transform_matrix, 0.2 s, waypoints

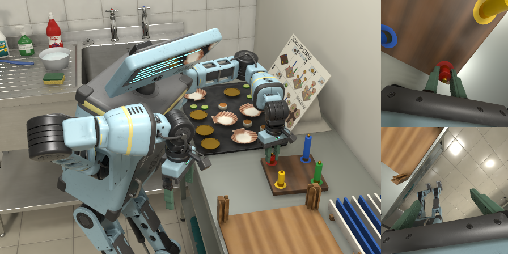R 333 -275 1190, 0 0 -100, 0 -100 0, 110. L 438 292 943, 0 0 -100, -64 -76 0, 23. Base. Camera 807 -1209 2092, -35 76 -55, 91 42 -1
right matrix: 1.000 0.001 -0.001 0.333 0.001 -1.000 -0.001 -0.275 -0.001 0.001 -1.000 1.190; gripper: 0.110
left matrix: 0.765 -0.645 -0.002 0.438 -0.645 -0.764 -0.003 0.292 0.001 0.004 -1.000 0.943; gripper: 0.023
base: 0.000 0.000 0.000

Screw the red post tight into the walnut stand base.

right matrix: 1.000 0.001 -0.001 0.333 0.001 -1.000 -0.001 -0.274 -0.001 0.001 -1.000 1.190
left matrix: 0.765 -0.644 -0.001 0.438 -0.644 -0.765 -0.004 0.292 0.002 0.004 -1.000 0.944; gripper: 0.038
